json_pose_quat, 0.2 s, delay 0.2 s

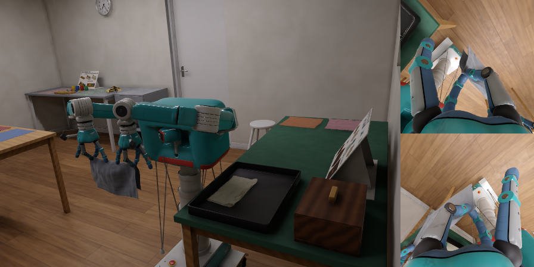R 508 -116 207, 1 0 -100, -100 -10 -1, 0, tips 0 0 120, 83 0 119, 0 11 120, -75 0 122. L 493 101 208, 0 -1 -100, 99 11 0, 0, tips 0 5 120, 76 0 122, 0 -7 120, -75 0 122. Base. Camera 1244 896 635, -80 -52 -29, -52 85 -8
{"right": {"position": [0.508, -0.116, 0.207], "rotation": [0.001, -0.741, 0.671, -0.004], "gripper": 0.000, "thumb": [0.000, 0.000, 0.120], "index": [0.083, 0.000, 0.119], "middle": [0.000, 0.011, 0.120], "ring": [-0.075, 0.000, 0.122]}, "left": {"position": [0.493, 0.101, 0.208], "rotation": [0.001, 0.668, 0.744, -0.004], "gripper": 0.000, "thumb": [0.000, 0.005, 0.120], "index": [0.076, 0.000, 0.122], "middle": [0.000, -0.007, 0.120], "ring": [-0.075, 0.000, 0.122]}, "base": [0.000, 0.000, 0.000]}

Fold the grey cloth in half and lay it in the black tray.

{"right": {"position": [0.508, -0.114, 0.207], "thumb": [0.000, 0.023, 0.098], "index": [0.084, 0.000, 0.117], "middle": [0.000, -0.023, 0.088]}, "left": {"position": [0.492, 0.102, 0.208], "thumb": [0.000, -0.019, 0.099], "index": [0.076, 0.000, 0.121], "middle": [0.000, 0.028, 0.085]}, "base": [0.001, -0.004, 0.076]}
